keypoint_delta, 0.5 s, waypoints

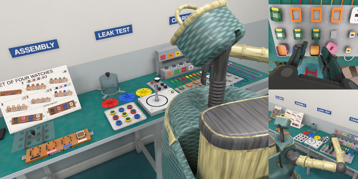R 418 610 1112, 0 100 1, 98 0 20, 46. Base. Camera 1459, -5 49 87, 99 11 0

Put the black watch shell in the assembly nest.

R513519492506500484495500517 B500500500
